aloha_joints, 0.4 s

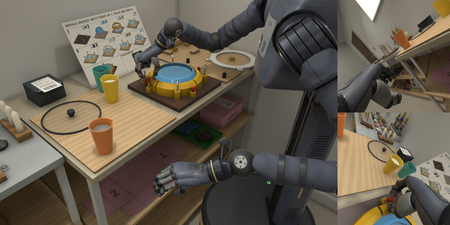R joints 40 30 -43 115 29 -89 39, 531 -116 889, 0 0 -100, 98 21 0, 23, tips 15 28 124, 23 66 125, 6 66 125, -10 40 66, -22 39 59. L joints -45 31 10 128 -19 -24 53, 374 354 780, 50 7 -87, -86 -11 -50, 44, tips 15 -18 124, 21 -76 125, 4 -77 125, -12 -77 121, -27 -78 109. Torso joints 668. Base. Camera 291 866 1396, 13 -82 -56, -99 -15 -1
[-0.783, 0.535, 0.167, 2.232, -0.336, -0.422, 0.924, 0.45, 0.015, -0.018, 0.124, 0.021, -0.076, 0.125, 0.004, -0.077, 0.125, -0.012, -0.077, 0.121, -0.027, -0.078, 0.109, 0.691, 0.531, -0.752, 2.004, 0.509, -1.562, 0.677, 0.24, 0.015, 0.028, 0.124, 0.023, 0.066, 0.125, 0.006, 0.066, 0.125, -0.010, 0.040, 0.066, -0.022, 0.039, 0.059, 0.668, 0.000, 0.000, 0.000]

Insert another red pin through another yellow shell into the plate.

[-0.783, 0.535, 0.167, 2.231, -0.336, -0.421, 0.924, 0.46, 0.015, -0.018, 0.124, 0.021, -0.076, 0.125, 0.004, -0.077, 0.125, -0.012, -0.077, 0.121, -0.027, -0.079, 0.109, 0.709, 0.527, -0.744, 2.011, 0.523, -1.586, 0.677, 0.25, 0.015, 0.028, 0.124, 0.024, 0.066, 0.125, 0.006, 0.067, 0.125, -0.010, 0.040, 0.066, -0.022, 0.040, 0.059, 0.668, 0.000, 0.000, 0.001]
